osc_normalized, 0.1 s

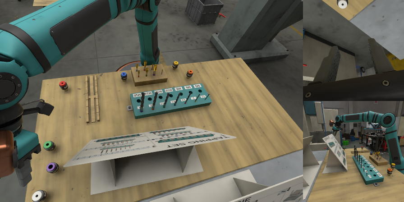R 588 -643 236, 35 -32 -88, 68 74 0, 47. Camera 751 -438 627, -46 33 -83, 45 89 11

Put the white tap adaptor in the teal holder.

[0.014, -0.040, -0.129, 0.013, 0.012, 0.001, 0.15]
